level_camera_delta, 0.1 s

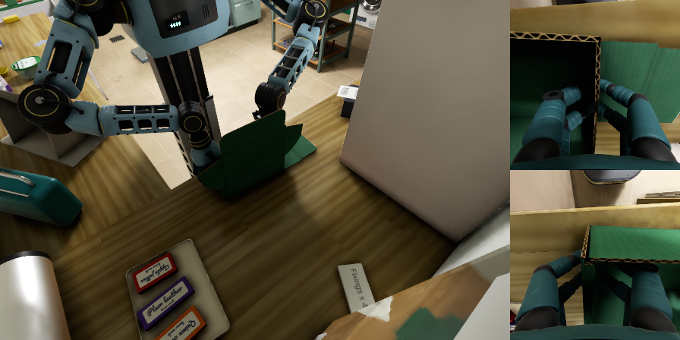R -167 629 517, 11 99 -9, 81 -3 58, 18, tips 19 -16 128, 19 18 129, -19 14 128, -19 -19 129. L 16 631 608, 0 100 0, 83 0 56, 0, tips 19 9 129, 19 -5 128, -19 -6 128, -19 7 129. Base. Camera 656, -5 76 65, 100 6 0

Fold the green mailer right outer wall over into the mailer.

R498499498500500501482t500522488i500463476m500466477r500539475 L500500500500500500500t500490496i500514492m500518489r500481489 B500500500
